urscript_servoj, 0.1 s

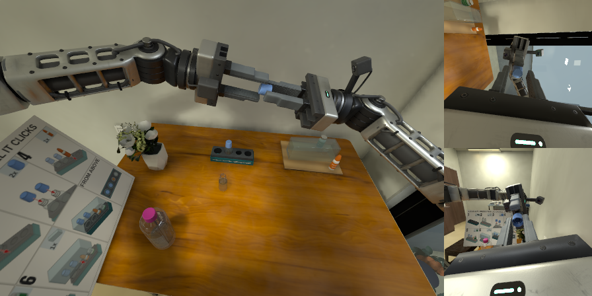R joints 43 43 -39 96 -28 55 -95, 461 -73 338, 1 98 20, 97 -6 25, 21. L joints 92 39 -92 97 -19 34 2, 461 -46 345, -1 -98 -21, -27 -20 94, 37. Torso joints 384. Base. Camera 121 5 509, 71 4 -70, 6 -100 0
servoj([0.7456, 0.7493, -0.6861, 1.6687, -0.4929, 0.9579, -1.6560]) # right
rq_move(205) # right
servoj([1.5984, 0.6758, -1.6020, 1.6974, -0.3396, 0.5856, 0.0272]) # left
rq_move(168) # left
set_torso([0.384])
set_base([0.000, 0.000, 0.0000])

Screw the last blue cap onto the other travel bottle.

rq_move(255) # right
servoj([1.5972, 0.6609, -1.6043, 1.6945, -0.3429, 0.5713, 0.0309]) # left
